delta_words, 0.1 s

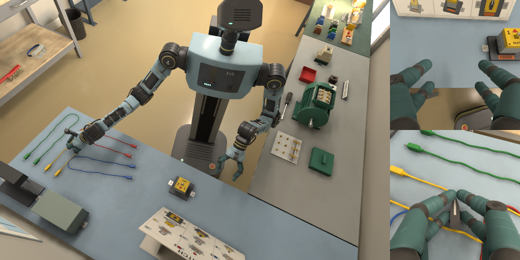R -519 1082 539, -71 71 4, 6 0 100, 0, tips 19 -5 131, 19 9 131, -19 15 131, -19 -15 131. L 247 978 379, -29 74 -61, -90 0 44, 64, tips 19 40 131, 19 -40 131, -19 -40 131, -19 39 131. Base. Camera 1119, 9 85 52, 99 -10 0

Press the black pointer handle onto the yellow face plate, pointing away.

R up 6 open 1t500501500i500496500m500499499r500500500 L right 0 open 1t500500500i500499500m500500500 B500500500
